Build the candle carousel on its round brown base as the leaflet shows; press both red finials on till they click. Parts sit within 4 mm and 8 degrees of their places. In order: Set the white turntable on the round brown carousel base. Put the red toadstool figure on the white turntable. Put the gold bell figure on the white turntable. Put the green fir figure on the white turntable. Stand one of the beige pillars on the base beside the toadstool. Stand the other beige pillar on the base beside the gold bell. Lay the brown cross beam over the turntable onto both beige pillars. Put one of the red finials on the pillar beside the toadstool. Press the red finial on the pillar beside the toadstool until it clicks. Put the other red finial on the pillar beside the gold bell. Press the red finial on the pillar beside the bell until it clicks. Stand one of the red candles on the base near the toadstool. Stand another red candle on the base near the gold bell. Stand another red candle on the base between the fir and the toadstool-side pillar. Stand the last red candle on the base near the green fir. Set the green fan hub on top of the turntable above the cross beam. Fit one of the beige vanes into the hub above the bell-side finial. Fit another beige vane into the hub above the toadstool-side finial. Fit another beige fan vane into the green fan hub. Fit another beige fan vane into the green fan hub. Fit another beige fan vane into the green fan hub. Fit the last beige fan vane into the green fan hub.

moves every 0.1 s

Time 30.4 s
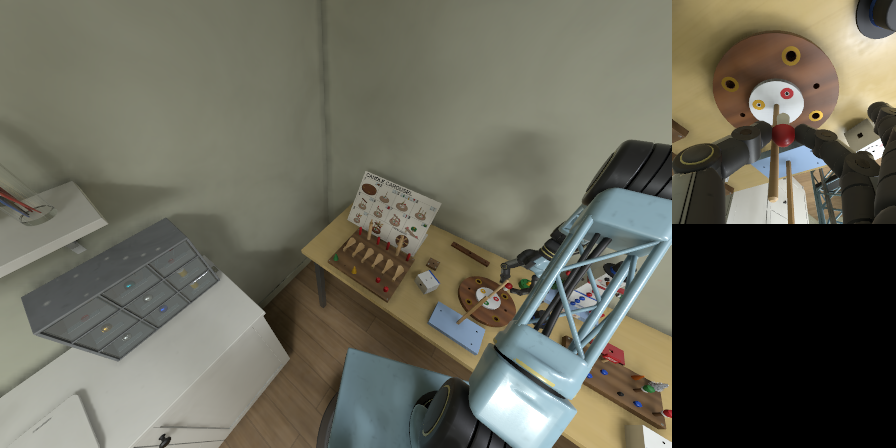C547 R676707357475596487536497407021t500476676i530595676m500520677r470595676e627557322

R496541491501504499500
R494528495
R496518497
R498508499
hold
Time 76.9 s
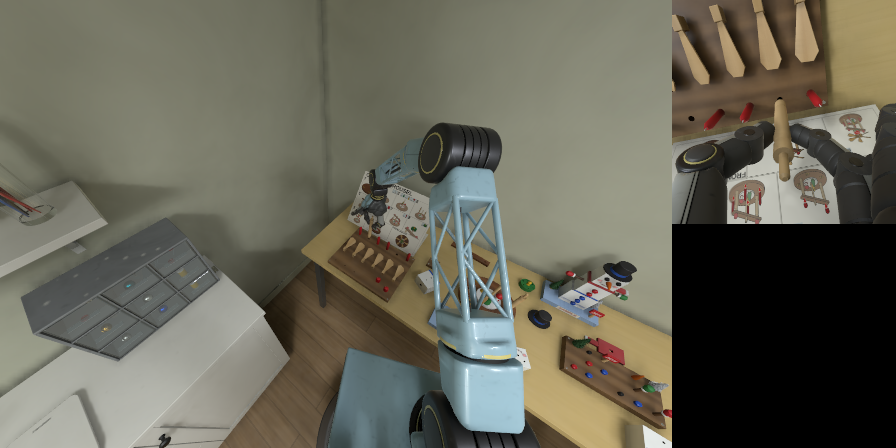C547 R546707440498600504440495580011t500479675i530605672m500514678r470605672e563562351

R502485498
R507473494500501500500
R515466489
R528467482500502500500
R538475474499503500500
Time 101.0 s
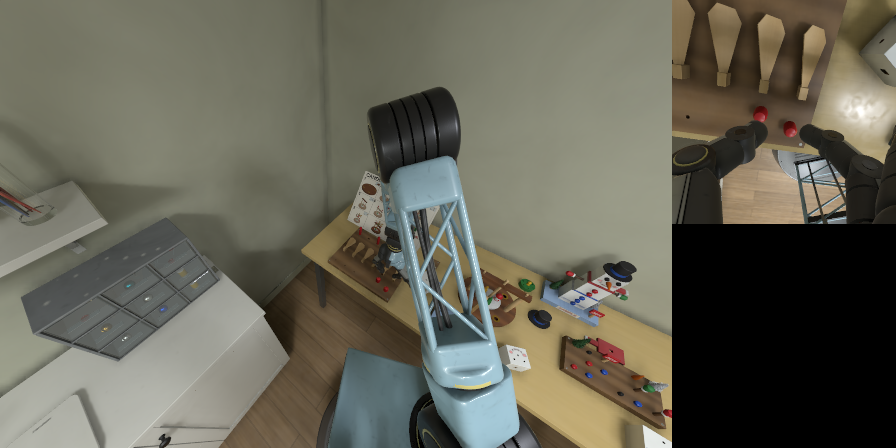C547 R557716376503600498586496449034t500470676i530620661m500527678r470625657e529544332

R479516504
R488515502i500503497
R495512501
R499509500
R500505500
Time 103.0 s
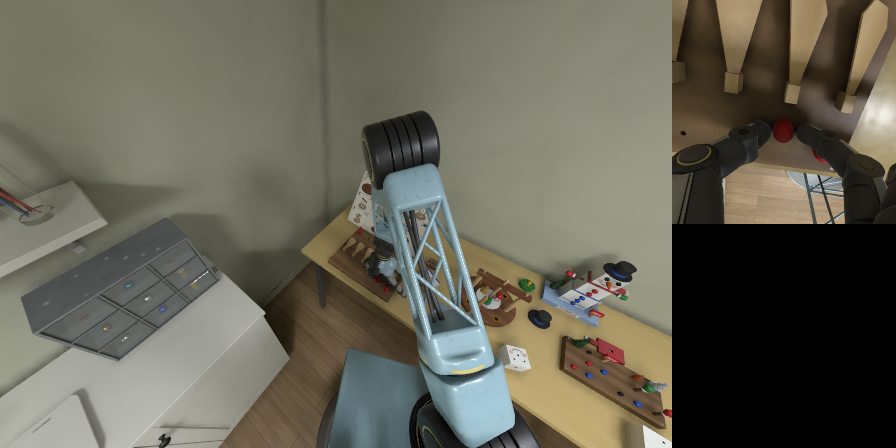C547 R551731377502600499586498449026t500474676i530625657m500523678r470625657e530554341

Rt500505500m500495500
Rt500504500m500495500
Rt500504500m500495500
Rt500501500m500499500
Rt500503499i500498502m500495498r500499501
Rt500505498i500493506m500490496r500495504
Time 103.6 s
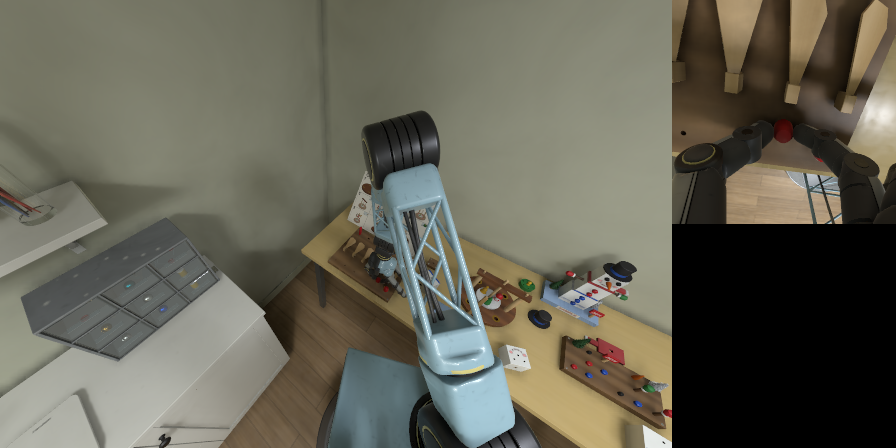C547 R551731377502600499586498449019t500477676i530625657m500520678r470625657e530554341

R500499499t500507497m500488495r500491508
R500490499i500492506
R500482500t500507498i500492506m500489496r500492506
R500486500t500505499i500492506m500492498r500492506
R500495500t500503500i500492505m500496499
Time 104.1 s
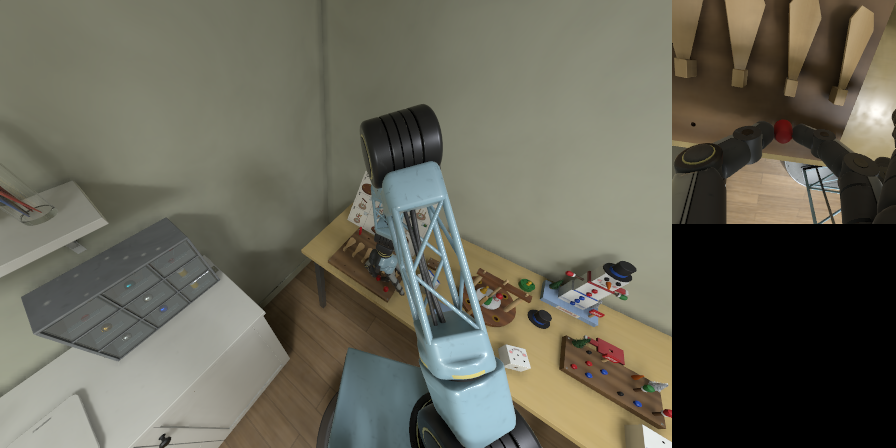C547 R551726377502600499586498449018t500478676i530612667m500519678r470612667e529551338

Rt500503499i500492505r500495503
Ri500495503m500495498r500499500
R500499499
R502493500r500499500
R505486499r500497502
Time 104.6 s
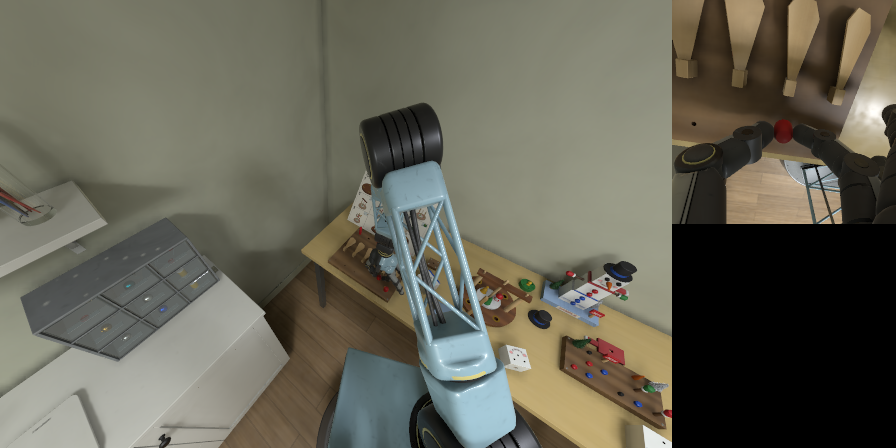C547 R551725377502600499586498449018t500478676i530606670m500519678r470610668e529550337

R517479495500498500500
R532475491499496500500
R548474487499492500500
R557475485500487500500t500504499m500494498
R561477483500483500500t500505499i500498501m500492498r500497501
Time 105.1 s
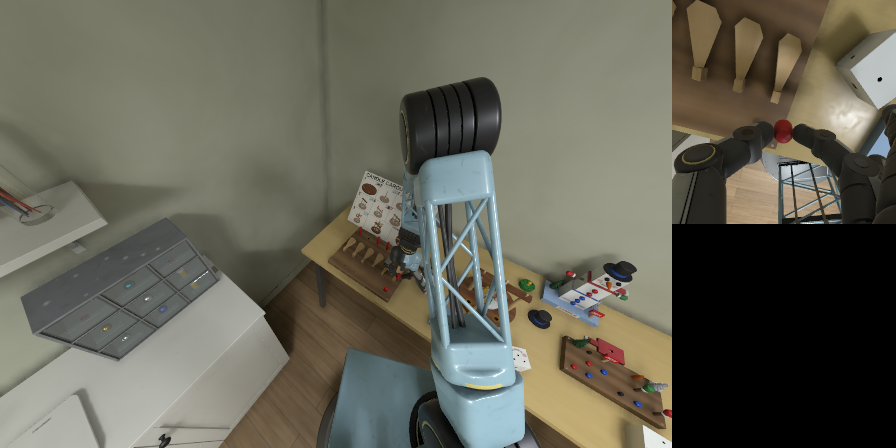C547 R570713372502600499592497460018t500478676i530606670m500519678r470607670e542540331

R562478483500480499500t500506498i500495503m500491497r500496502
R561479484500478499500i500493504m500490497r500494503
R561479483499477499500t500507498i500493504m500489496r500493504
R561479483499478500500i500494503m500488496r500493504
R559479484500479500500r500494503
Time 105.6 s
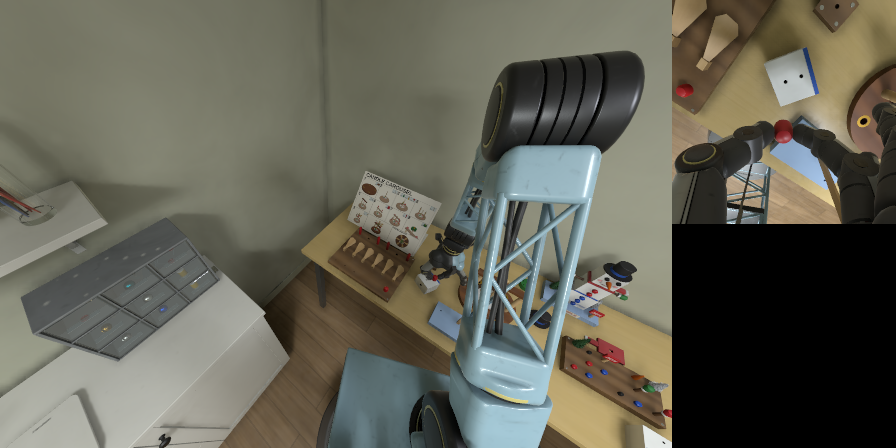C547 R605701363503600500600497502017t500478676i530598675m500518678r470598675e567530321

R559480484500479500500i500497501
R559480483499479499500
R558480484499479499500
R558480484500479499500
R559480483500479500500
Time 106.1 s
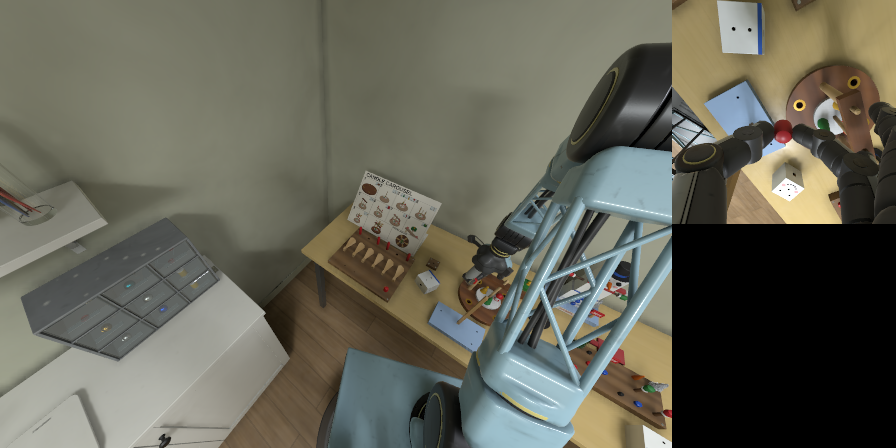C547 R636690354503600502591496541017t500478676i530596676m500518678r470595676e586525309

R560481484500479500500
R560483484500479500500t500507497i500499500m500489496r500499500
R560486484500480499500
R559491483500483499500
R557498484500487500500
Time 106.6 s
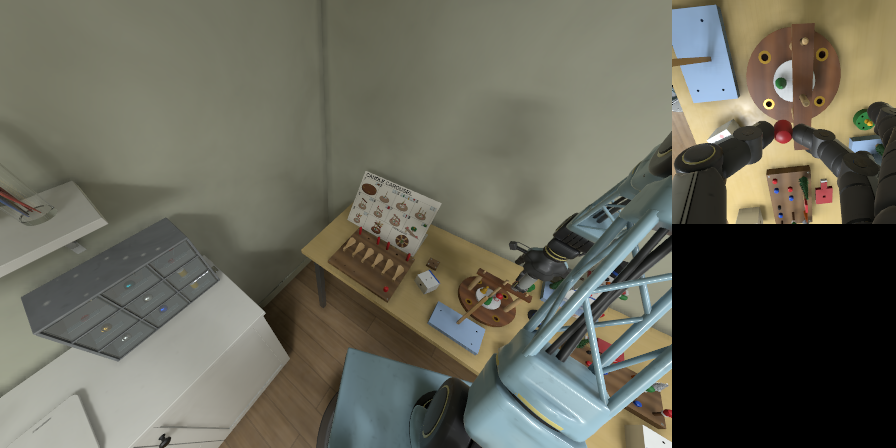C547 R664683347503600503573496568017t500478675i530594676m500518678r470594676e604526299

R548507487500491500500
R534517492
R518521497500498499500
R507519499
R501512500
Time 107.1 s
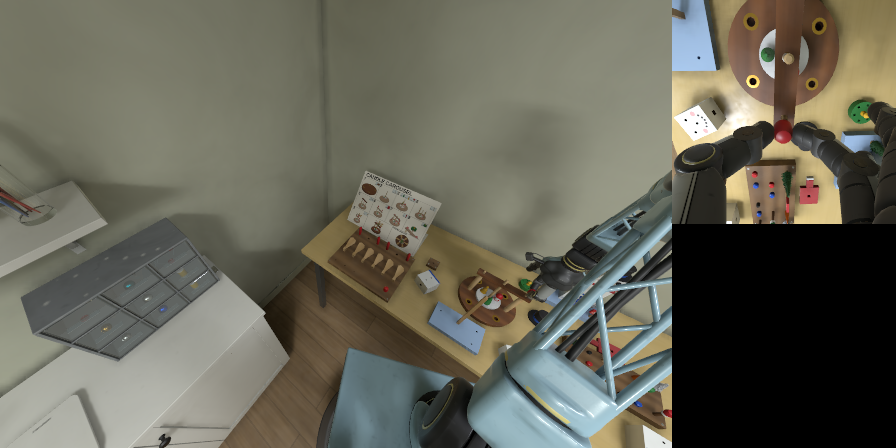C547 R680691343502600503567497575017t500478675i530594676m500518678r470594676e617533300

R499505500t500505499m500493498
Rt500503499i500504499m500496498r500504498
Ri500508497r500508497
Ri500509496m500495498r500509496
R500501500500500501500t500503499i500507496r500508496
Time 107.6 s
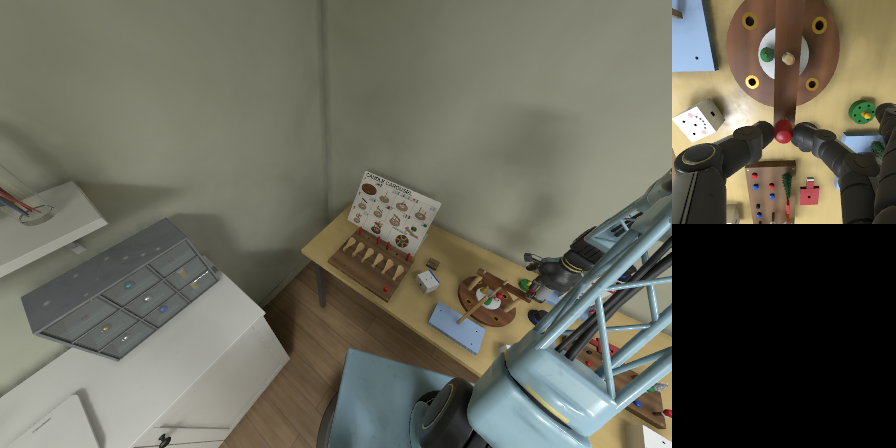C547 R680692343502600503567496574018t500478675i530602673m500519678r470602673e617533300

R501504502
R501506502500500501500i500504498r500504498
R501507501
R500508500
R500509500
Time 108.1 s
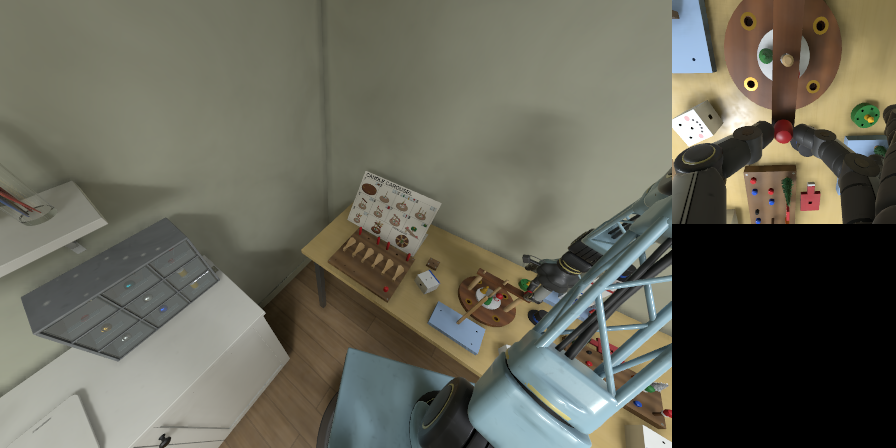C547 R680696343501600503567497574018t500478675i530607670m500519678r470607670e620535301

R500507500
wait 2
Rm500495499
Rt500501500m500498500
Rt500499500m500501500
hold
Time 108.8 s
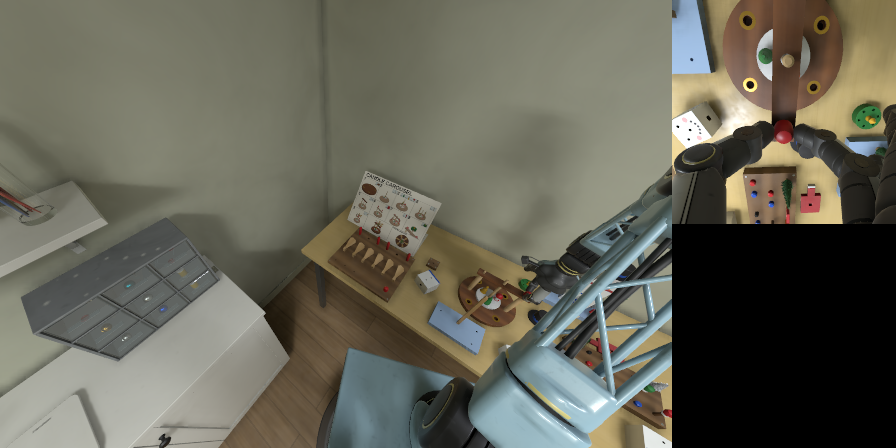C547 R680697343501600503567497574020t500477676i530607670m500520678r470607670e621536302

Rt500499500m500501500
Rt500498500m500501500
Rt500496500m500503500
Rt500496500m500504500
Ri500506496r500506496
Ri500511492r500511492
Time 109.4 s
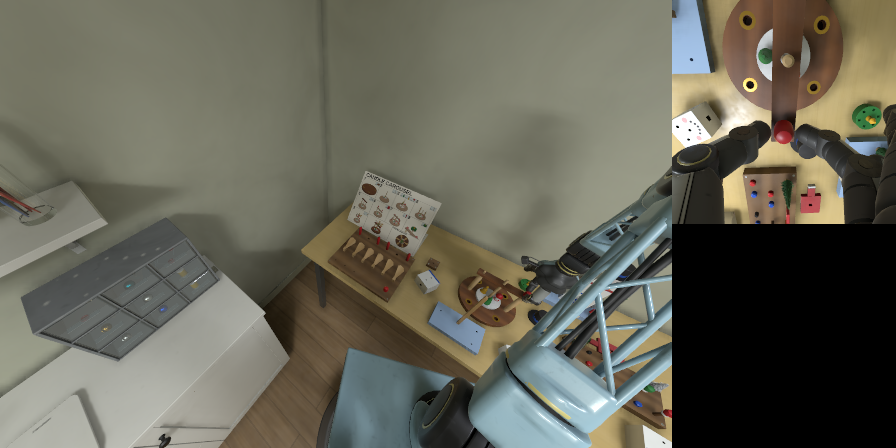C547 R680697343501600503567497574027t500473676i530608670m500524678r470608670e621536302

R500499500i500513490r500514490
R500494500i500511491m500501500r500512491
R500489500i500508494r500508494
R500484500499500499500i500505496
R500483500r500502498
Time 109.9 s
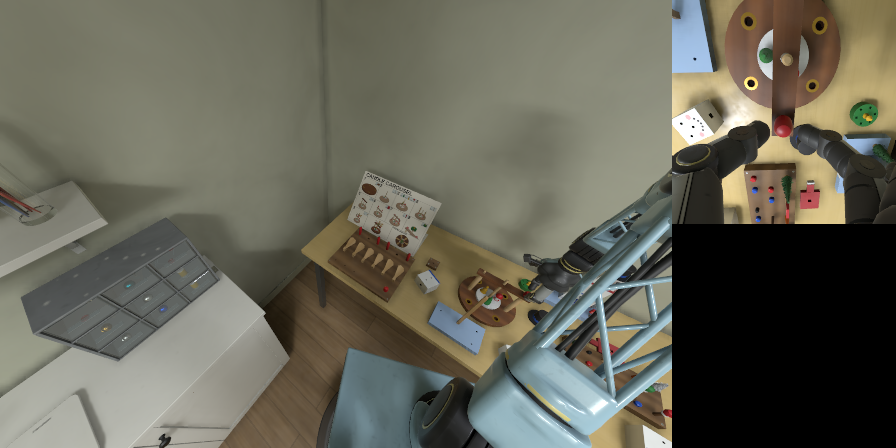C547 R680693343502600503567497574029t500473676i530624658m500525678r470623659e618534301

R499489500i500501499
Rr500503497
hold
hold
Rt500501500m500498500
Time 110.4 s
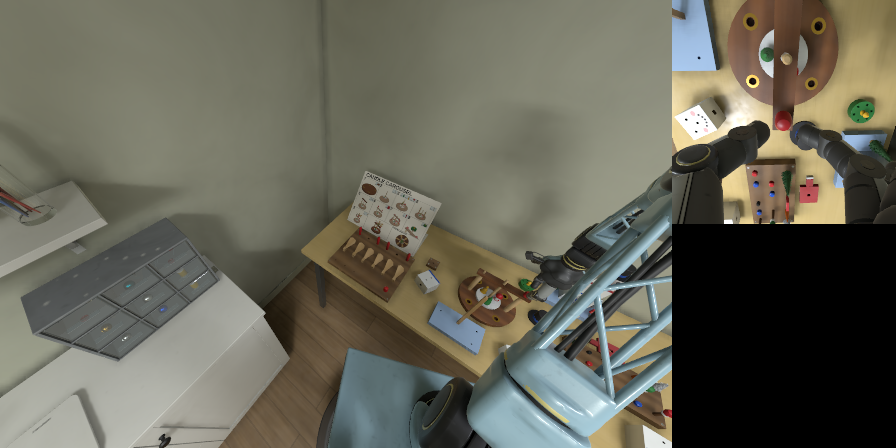C547 R680690343502600502567497575029t500473676i530624657m500525678r470622659e617533300

Rt500505500m500495500r500503497
hold
Rm500495500
Rt500505500m500495500r500503497
Rt500504500m500495500
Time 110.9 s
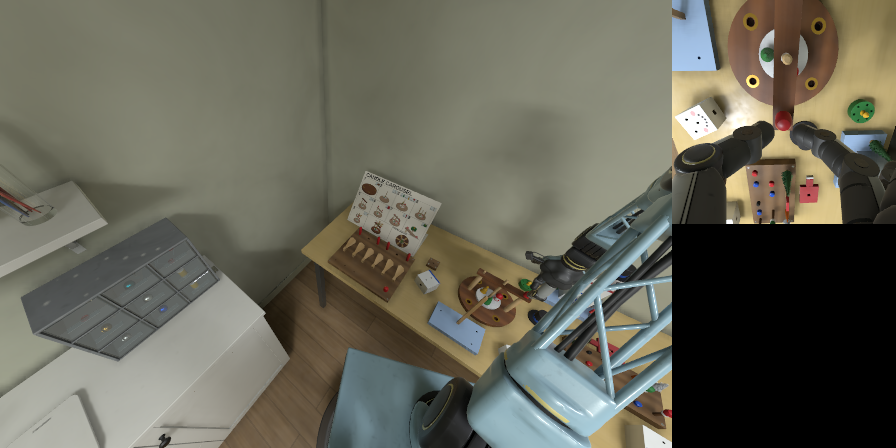C547 R680690343502600502567497575017t500478676i530624657m500519678r470621660e617533300

Rt500504500m500495500
Rt500504500m500495500
Rt500504500m500495500
Rt500504500m500495500
Rt500504500m500495500
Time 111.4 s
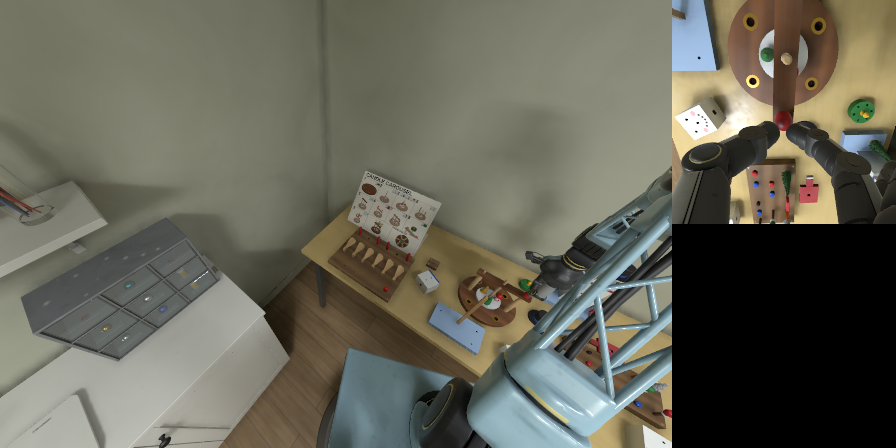C547 R680690343502600502567497575005t500484676i530624657m500512678r470621660e617533300

Rt500504500m500494500
Rt500504500
Rt500504500
R500500501t500505500
R502503502t500502499m500494498
